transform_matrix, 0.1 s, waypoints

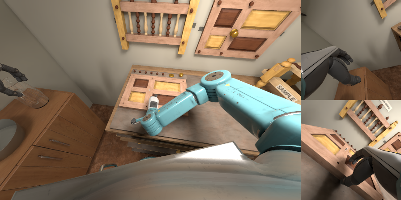R 422 -93 51, 35 -13 -93, 87 -32 38, 61, tips 15 8 125, 21 84 126, 5 84 126. L 470 421 286, 21 2 -98, -97 -10 -21, 54, tips 15 -12 125, 21 -81 126, 4 -82 125. Base. Head -11 55. Camera 115 -14 567, 56 -11 -82, -20 -98 0
right matrix: 0.347 0.870 0.352 0.422 0.938 -0.321 -0.131 -0.093 -0.001 0.375 -0.927 0.051; gripper: 0.061; thumb: 0.015 0.008 0.125; index: 0.021 0.084 0.126; middle: 0.005 0.084 0.126
left matrix: 0.100 -0.973 0.207 0.470 -0.995 -0.098 0.023 0.421 -0.002 -0.208 -0.978 0.286; gripper: 0.054; thumb: 0.015 -0.012 0.125; index: 0.021 -0.081 0.126; middle: 0.004 -0.082 0.125
base: 0.000 0.000 0.000
head: -0.199 0.961

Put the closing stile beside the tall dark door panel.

right matrix: 0.346 0.870 0.352 0.423 0.938 -0.321 -0.130 -0.093 0.000 0.375 -0.927 0.051; gripper: 0.056; thumb: 0.016 0.013 0.125
left matrix: 0.103 -0.973 0.204 0.470 -0.995 -0.100 0.024 0.421 -0.003 -0.206 -0.979 0.287; gripper: 0.055; thumb: 0.015 -0.011 0.125; index: 0.021 -0.082 0.126; middle: 0.003 -0.082 0.125
head: -0.196 0.961
